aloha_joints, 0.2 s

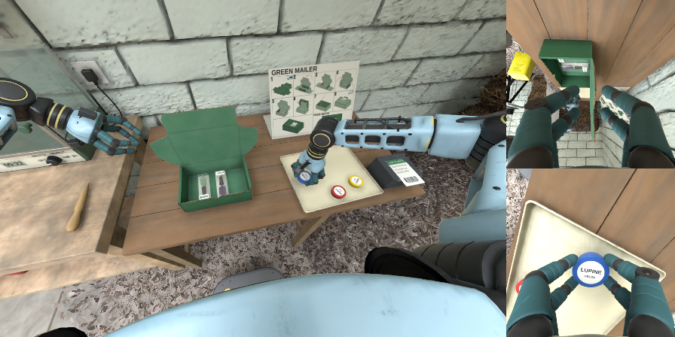R joints 99 63 -122 110 85 -66 16, 431 -284 51, 0 0 -100, 86 51 0, 34, tips 19 -25 131, 19 25 131, -19 26 131, -19 -25 131. L joints 74 55 -65 68 121 -87 -166, 555 260 231, 2 -71 -70, 100 2 0, 30, tips 18 23 131, 19 -23 131, -19 -23 131, -19 23 131. Torso joints 703. Base. Head -12 54. Camera 126 -15 593, 57 -12 -81, -21 -98 0
[1.297, 0.958, -1.134, 1.194, 2.114, -1.516, -2.900, 0.27, 0.018, 0.023, 0.131, 0.019, -0.023, 0.131, -0.019, -0.023, 0.131, -0.019, 0.023, 0.131, 1.723, 1.093, -2.127, 1.920, 1.484, -1.146, 0.288, 0.30, 0.019, -0.025, 0.131, 0.019, 0.025, 0.131, -0.019, 0.026, 0.131, -0.019, -0.025, 0.131, 0.703, 0.000, 0.000, 0.000, -0.210, 0.943]

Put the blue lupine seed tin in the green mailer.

[1.297, 0.957, -1.136, 1.191, 2.114, -1.516, -2.901, 0.27, 0.018, 0.023, 0.131, 0.019, -0.023, 0.131, -0.019, -0.023, 0.131, -0.019, 0.023, 0.131, 1.811, 1.050, -2.075, 1.979, 1.560, -1.248, 0.473, 0.17, 0.019, -0.015, 0.128, 0.019, 0.009, 0.126, -0.019, 0.009, 0.126, -0.019, -0.009, 0.126, 0.702, 0.000, 0.000, 0.000, -0.209, 0.942]
